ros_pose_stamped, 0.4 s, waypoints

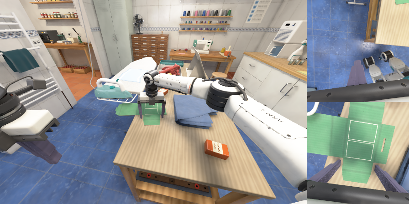R 603 -133 852, 0 0 -100, -22 -98 0, 122. L 360 219 1007, 0 0 -100, -21 -98 0, 0. Base. Camera 154 -22 1314, 77 -21 -61, -26 -97 0
right_pose: {position: {x: 0.6029, y: -0.1326, z: 0.8522}, orientation: {x: -0.994, y: 0.111, z: -0.001, w: 0.001}}
right_gripper: {position: 0.1221}
left_pose: {position: {x: 0.3601, y: 0.2190, z: 1.0065}, orientation: {x: -0.995, y: 0.104, z: 0.000, w: 0.002}}
left_gripper: {position: 0.0000}
base: {forward: 0.0000, left: 0.0000, turn_left: 0.000}

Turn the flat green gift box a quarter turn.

right_pose: {position: {x: 0.6030, y: -0.1325, z: 0.8510}, orientation: {x: -0.994, y: 0.112, z: -0.002, w: 0.000}}
right_gripper: {position: 0.1192}
left_pose: {position: {x: 0.3603, y: 0.2191, z: 1.0063}, orientation: {x: -0.995, y: 0.104, z: 0.000, w: 0.002}}
left_gripper: {position: 0.0003}
base: {forward: -0.0001, left: 0.0000, turn_left: 0.000}
